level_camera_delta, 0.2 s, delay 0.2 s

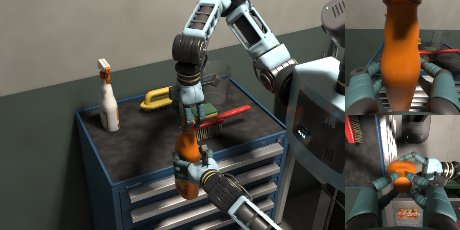R 33 691 961, 0 100 0, 42 0 -91, 13, tips 20 -15 129, 19 14 129, -19 15 129, -19 -15 129. L 34 813 963, -39 21 90, 92 0 40, 51, tips 19 32 130, 19 -36 131, -19 -37 131, -19 32 130. Camera 962, -1 57 82, 100 1 0

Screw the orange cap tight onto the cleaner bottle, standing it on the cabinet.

R501495501500502500487t499520490i500468481m500469481r500531482 L499497499500498500485t500476493i500540486m500539487r499463486
